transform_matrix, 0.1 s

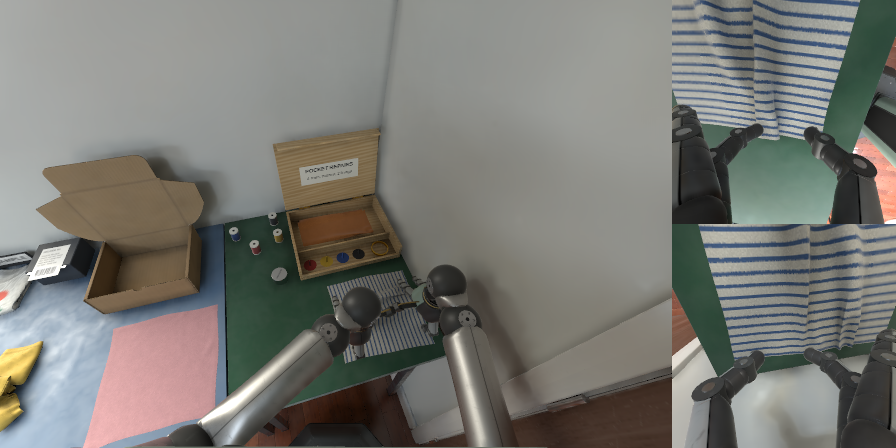R 447 -232 42, 13 -2 -99, 96 23 12, 45, tips 0 -32 145, 23 100 131, 0 31 146, -23 99 132. L 394 -42 43, 12 3 -99, -96 -24 -13, 46, tips 0 32 145, 23 -98 133, 0 -32 146, -23 -100 132. Base. Head 0 49. Camera 130 -1 790, 65 0 -76, 0 -100 0
right matrix: -0.227 0.965 0.132 0.447 0.972 0.232 -0.023 -0.232 -0.053 0.124 -0.991 0.042; gripper: 0.045; thumb: 0.000 -0.032 0.145; index: 0.023 0.100 0.131; middle: 0.000 0.031 0.146; ring: -0.023 0.099 0.132
left matrix: 0.240 -0.963 0.124 0.394 -0.971 -0.239 0.028 -0.042 0.003 -0.127 -0.992 0.043; gripper: 0.046; thumb: 0.000 0.032 0.145; index: 0.023 -0.098 0.133; middle: 0.000 -0.032 0.146; ring: -0.023 -0.100 0.132
base: 0.000 0.000 0.000
head: 0.001 0.856

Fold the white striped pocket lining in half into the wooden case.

right matrix: -0.231 0.971 0.061 0.475 0.971 0.234 -0.039 -0.223 -0.052 0.051 -0.997 0.041; index: 0.023 0.102 0.129; middle: 0.000 0.030 0.147; ring: -0.023 0.103 0.128
left matrix: 0.240 -0.969 0.062 0.417 -0.971 -0.239 0.020 -0.036 -0.005 -0.065 -0.998 0.042; gripper: 0.045; thumb: 0.000 0.031 0.145; index: 0.023 -0.103 0.128; middle: 0.000 -0.031 0.146; ring: -0.023 -0.103 0.129
head: -0.002 0.856
